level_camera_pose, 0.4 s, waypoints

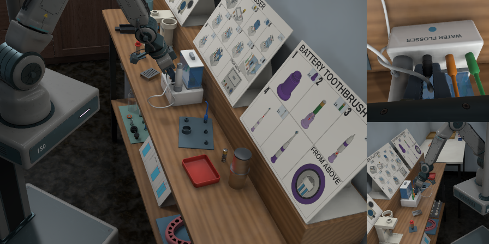R 39 923 1390, 45 88 14, -30 0 95, 13. Base. Camera 1811, 5 63 78, 100 -8 0
R510731597545588514470500595013 B500500500

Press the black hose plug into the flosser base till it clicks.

R508729597545588514470500595028
